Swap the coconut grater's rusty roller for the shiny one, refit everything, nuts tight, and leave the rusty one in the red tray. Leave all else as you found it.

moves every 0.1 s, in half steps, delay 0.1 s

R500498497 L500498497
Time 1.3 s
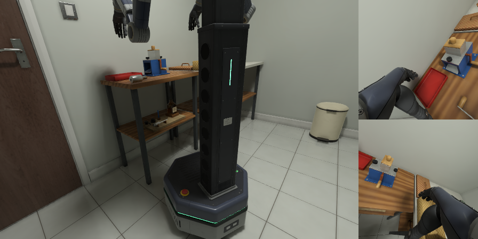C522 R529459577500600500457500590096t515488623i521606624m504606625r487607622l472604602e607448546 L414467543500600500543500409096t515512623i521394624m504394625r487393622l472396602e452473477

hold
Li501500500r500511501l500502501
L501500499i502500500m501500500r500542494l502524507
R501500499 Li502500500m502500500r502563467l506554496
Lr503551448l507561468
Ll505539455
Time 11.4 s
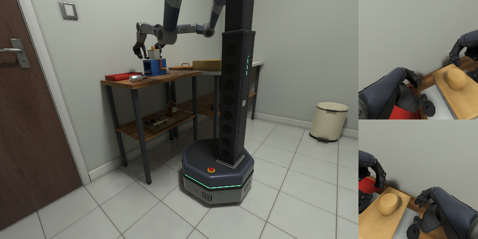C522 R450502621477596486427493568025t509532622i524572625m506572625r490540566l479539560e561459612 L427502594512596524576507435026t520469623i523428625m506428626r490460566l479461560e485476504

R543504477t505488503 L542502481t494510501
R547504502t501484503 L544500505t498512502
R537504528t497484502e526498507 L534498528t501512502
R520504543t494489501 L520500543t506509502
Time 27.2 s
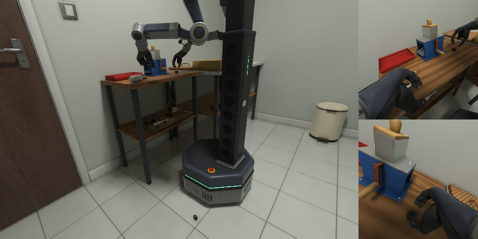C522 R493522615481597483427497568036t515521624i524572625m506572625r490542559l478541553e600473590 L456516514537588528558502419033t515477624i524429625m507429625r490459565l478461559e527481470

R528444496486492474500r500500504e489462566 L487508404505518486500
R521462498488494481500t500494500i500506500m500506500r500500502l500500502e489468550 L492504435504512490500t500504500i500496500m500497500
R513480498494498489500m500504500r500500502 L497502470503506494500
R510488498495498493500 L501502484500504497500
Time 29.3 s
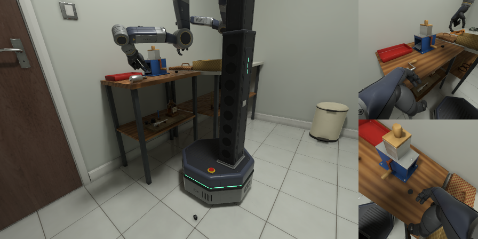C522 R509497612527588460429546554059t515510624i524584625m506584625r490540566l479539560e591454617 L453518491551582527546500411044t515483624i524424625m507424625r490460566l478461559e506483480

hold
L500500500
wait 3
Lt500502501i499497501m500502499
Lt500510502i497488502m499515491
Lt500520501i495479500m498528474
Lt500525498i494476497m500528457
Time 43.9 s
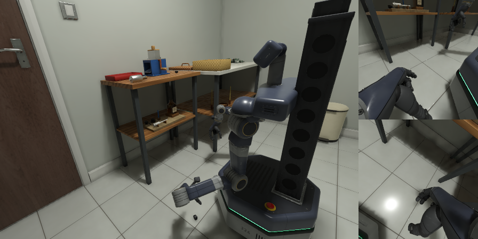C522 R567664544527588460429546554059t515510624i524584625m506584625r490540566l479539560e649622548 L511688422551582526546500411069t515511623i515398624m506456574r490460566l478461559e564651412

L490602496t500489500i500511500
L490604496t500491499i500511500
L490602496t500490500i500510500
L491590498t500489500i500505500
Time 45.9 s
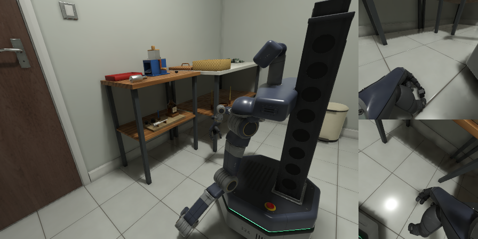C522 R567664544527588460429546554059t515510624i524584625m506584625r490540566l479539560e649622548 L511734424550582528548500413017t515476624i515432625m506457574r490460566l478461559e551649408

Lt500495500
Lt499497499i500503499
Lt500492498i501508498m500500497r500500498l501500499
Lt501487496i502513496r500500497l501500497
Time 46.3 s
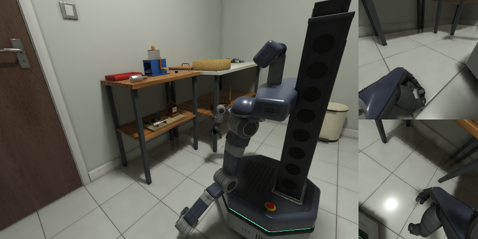C522 R567664544527588460429546554059t515510624i524584625m506584625r490540566l479539560e649622548 L511734424550582528548501412014t516474625i515434626m506457575r490460566l478461559e551649408

Lt501486496i502513496m500500497r500500497
R500496500 L500496500t501485496i502514496m500500497r500500497l501500497
R500490500e500492500 L500490500m500500497r500500497l501499498e504492498
R501482499e500482500 L500482500m500500497r500500497l500499498e503484497
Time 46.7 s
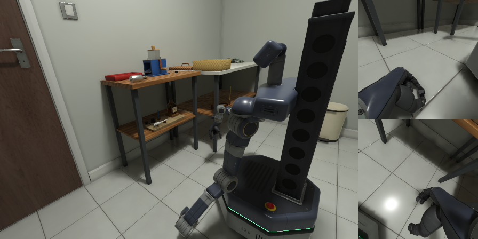C522 R567664544527588460429546554059t515510624i524584625m506584625r490540566l479539560e649621548 L511734424550582528548501412012t515473624i515435625m507456571r490460563l479461556e551649408

R503476500e500476500 L500476500m500500497r500500497l500500498e500476500
R501472501e500472500 L500472500m500500497r500500497l500500498e499470501
R500466500e499466499 L500466500e500464500
R500460500e499462499 L500460500m500500497r500499498l500499498e503462500
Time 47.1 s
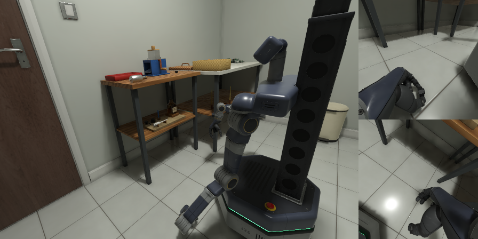C522 R567659544527588460429546554059t515510624i524584625m506584625r490540566l479539560e650617548 L512729424550582528548501412012t515473624i515435625m507456567r490460559l479460553e551644408

R501454499e499458501 L500454500e506462503
R501450499e497458503 L500450500e507462504
R500454500e499458501 L500454500m500499498r500499499l500499499e504462501
R500460500e499460501 L500460500e500460500
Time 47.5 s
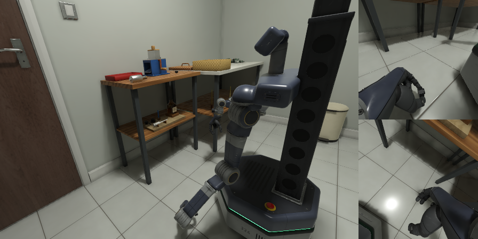C522 R567649544527588460429546554059t515510624i524584625m506584625r490540566l479539560e649608549 L511719424550582528548501412012t515473624i515435625m507456564r490459558l479459552e552636409

R500462500e499462499 L500462500e499460499
R500462500e499462499 L500462500t502485496r499499499e499460499
R501460499e500460500 L500460500e500460500
R501458499e500460500 L500458500e501460501
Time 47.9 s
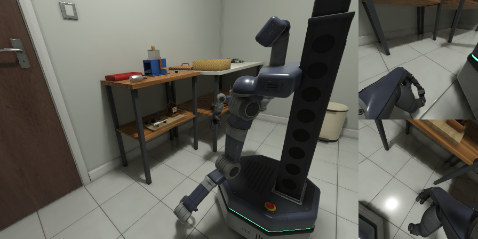C522 R567640544527588460429546554059t515510624i524584625m506584625r490540566l479539560e649599549 L511711424550582528548501412013t515473624i515435625m507455563r490458557l478459551e553627408

R500460500e499460499 L500462500e500460500
R500460500e499462499 L501460499e500460500
R500460500e500460500 L500460500e500460500
R501462499e500460500 L500462500e500460500
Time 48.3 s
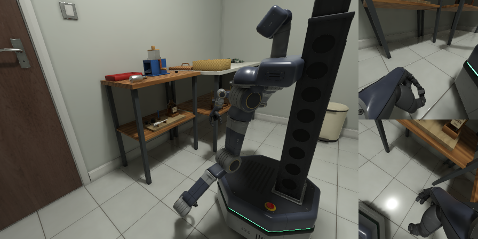C522 R567631544527588460429546554059t515510624i524584625m506584625r490540566l479539560e649590549 L511702424550582528548501412013t515473624i515435625m507455563r490458556l478459551e553619408

R501462499e500462500 L500462500e500460500
R500462500e499462499 L500462500e500460500
R500462500e499462499 L500462500e500460500
R501460499e500462500 L500460500e500460500
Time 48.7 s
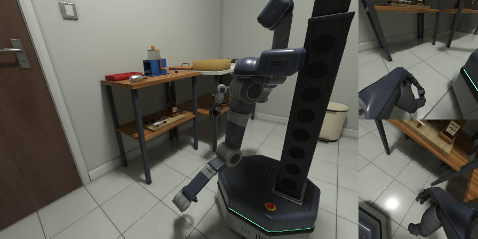C522 R567623544527588460429546554059t515510624i524584625m506584625r490540566l479539560e649582549 L511693424550582528548501412013t515473624i515435625m507455563r490458556l478459551e553610408

R501456499e499458501 L500456500e503460503
R500456500e499458501 L501458499e501460501
R500460500e500460500 L501460499e500460500
R501462499e500462500 L500460500e500460500
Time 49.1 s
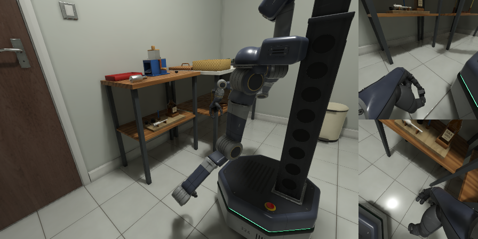C522 R567614544527588460429546554059t515510624i524584625m506584625r490540566l479539560e649573549 L511684424550582528548501412013t515473624i515435625m507455563r490458556l478459551e553601409

R501460499e500462500 L500460500e500460500
R501460499e500462500 L501460501e500460500
R500462500e500460500 L500462500e500460500
R500462500e500462500 L500462500e500460500
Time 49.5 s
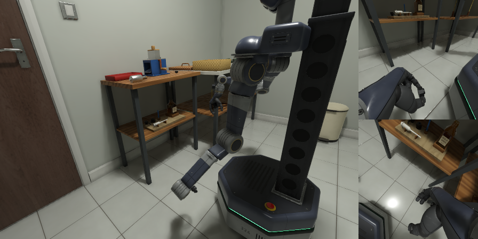C522 R567605544527588460429546554059t515510624i524584625m506584625r490540566l479539560e649564549 L511676424550582528548501412013t515473624i515435625m507455563r490458556l478459551e553593409

R501462499e500462500 L501462499e499460501
R501458499e500460500 L501458499e501460501
R501458501e500460500 L500460500e500460500
R501462501e499462499 L500462500e499460499
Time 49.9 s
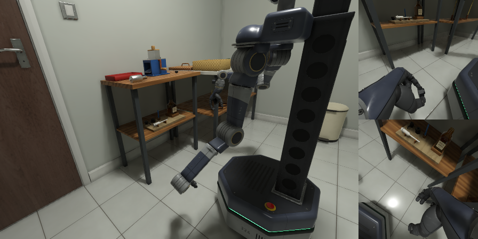C522 R567597544527588460429546554059t515510624i524584625m506584625r490540566l479539560e649556549 L512667424550582528548501412013t515473624i515435625m507455563r490458556l478459551e553584409

R501462499e499462499 L500462500e499460499
R501460499e500460500 L500460500e500460500
R501458499e499460501 L500460500e500460500
R500460500e500460500 L501460499e500460500
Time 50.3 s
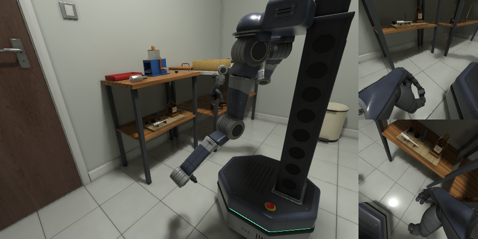C522 R567588544527588460429546554059t515510624i524584625m506584625r490540566l479539560e649547549 L511659424550582528548501412013t515473624i515435625m507455563r490458556l478459551e553575408

R500460500e500460500 L501458499e500460500
R501460499e500460500 L500458500e500460500
R501460499e500460500 L500460500e499460501
R501460499e500460500 L500462500e499460501
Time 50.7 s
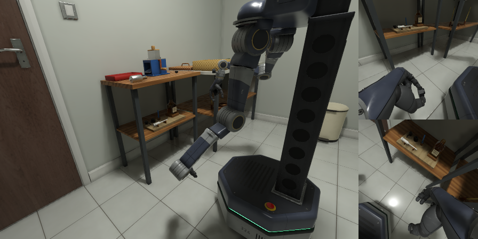C522 R567579544527588460429546554059t515510624i524584625m506584625r490540566l479539560e649538549 L511650424550582528548501412013t515473624i515435625m507455563r490458556l478459551e553567408

R501458499e500460500 L500460500e500460500
R501458499e499460499 L501458499e500460500
R500462500e499460499 L501462499e499458499
R500468500e500462497 L500468500e494458497
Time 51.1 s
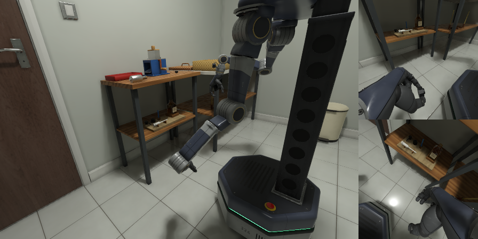C522 R567571544527588460429546554059t515510624i524584625m506584625r490540566l479539560e649529549 L511641424550582528548501412013t515473624i515435625m507455563r490458556l478459551e553558409

R501474499e500468497 L500474500e491462498
R503480500e501476499 L501480499e496474499
R503486500e500486500 L501486499e500486500
Le500494500
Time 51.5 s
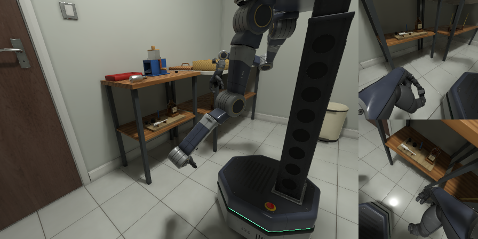C522 R567565544527588460429546554059t515510624i524584625m506584625r490540566l479539560e650522548 L511635424550582528548501412013t515473624i515435625m507455563r490458556l478459551e551550408

L500496500t503486496r500499499
hold
hold
hold
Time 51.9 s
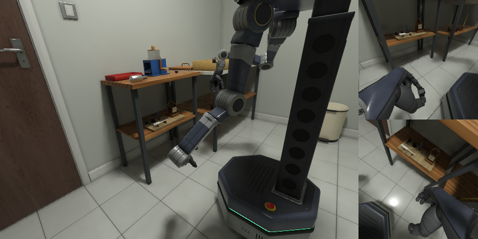C522 R567564544527588460429546554059t515510624i524584625m506584625r490540566l479539560e650522548 L511635424550582528548501412013t517473624i515435625m507455563r490457556l478458551e551549408

R501496499
R501492499e499492501 L501492499e501494501
R501484499e497484500 L501484499t500486497e501484501
R500474500e497476500 L500474500e500474500
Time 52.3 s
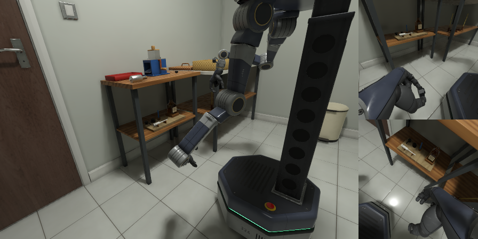C522 R567564544527588460429546554059t515510624i524584625m506584625r490540566l479539560e650521548 L511634424550582528548501412013t517473624i515435625m507455563r490457556l478458551e551549408

R500466500e499466499 L500466500e500466500
R501458499e499460501 L500458500e501460501
R501452499e499458501 L501452499e506460503
R501448499e497456503 L501448499e509462502
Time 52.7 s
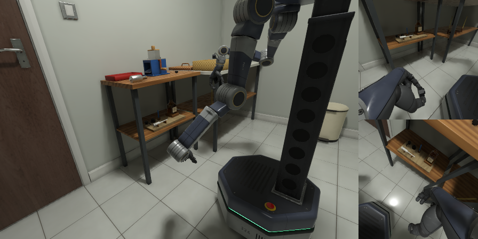C522 R567556544527588460429546554059t515510624i524584625m506584625r490540566l479539560e650514548 L511627424550582528548501412013t516473624i515435625m507455563r490457556l478458551e552542408

R501454499e499458501 L500454500e504460501
R501460499e500460500 L501460501e500460500
R501460499e500460500 L501460501e500460500
R500458500e499460501 L501458499e500460500
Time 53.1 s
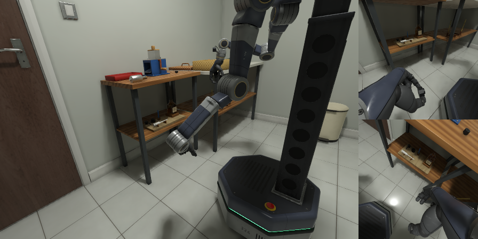C522 R567546544527588460429546554059t515510624i524584625m506584625r490540566l479539560e649505549 L511617424550582528548501412013t516473624i515435625m507455563r490457556l478458551e553533408

R500460500e499460499 L501460499e497460500
R501460499e500460500 L501460499e499460501
R501460499e500460500 L500460500e500460500
R503460500e500460500 L500462500e499460499
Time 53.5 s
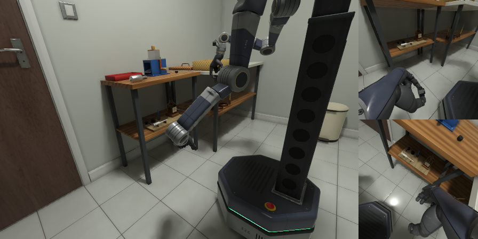C522 R567537544527588460429546554059t515510624i524584625m506584625r490540566l479539560e649496549 L511608424550582528548501412013t516473624i515435625m507455563r490457556l478458551e553525409

R503458500e500460500 L501460499e500460500
R501460499e499460499 L501458499e500460500
R501458499e497460500 L500458500e501460501
R501462499e499462499 L500462500e497460500
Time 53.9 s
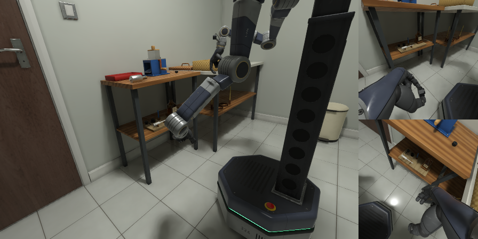C522 R567529544527588460429546554059t515510624i524584625m506584625r490540566l479539560e649487549 L511599424550582528548501412013t516473624i515435625m507455563r490457556l478458551e553516409

R501460499e499460501 L501462499e500460500
R501462499e499460501 L501462499e500460500
R501460499e499460501 L501460499e500460500
R501458499e497460500 L500458500e500460500
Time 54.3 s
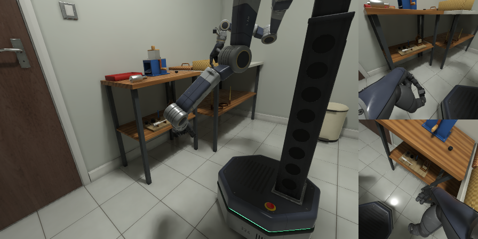C522 R567520544527588460429546554059t515510624i524584625m506584625r490540566l479539560e649479549 L511590424550582528548501412013t516473624i515435625m507455563r490457556l478459551e553507409

R501458499e497460500 L500458500e500460500
R501462499e499462499 L501460499e500460500
R501464499e499462499 L501462499e497460500
R503460500e499460501 L501460499e500460500
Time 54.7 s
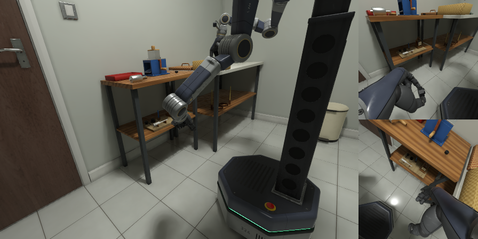C522 R567511544527588460429546554059t515510624i524584625m506584625r490540566l479539560e649470549 L511581424550582528548501412013t516473624i515435625m507455563r490457556l478458551e553498408

R503460500e499460501 L500460500e500460500
R501460499e497460500 L503460500e500460500
R501460499e499460499 L501462499e497458500
R501466499e499462499 L501466499e493458499
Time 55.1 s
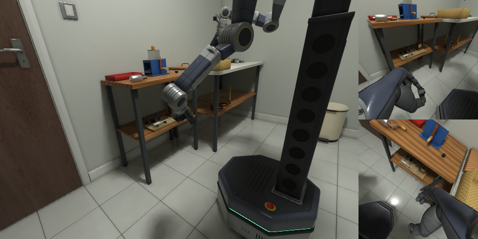C522 R567503544527588460429546554059t515510624i524584625m506584625r490540566l479539560e649461549 L511573424550582528548501412013t516473624i515435625m507455563r490457556l478458551e553490408

R501474499e500466497 L500474500e490460496
R501482499e499478499 L500482500e494474497
Le499490499
hold
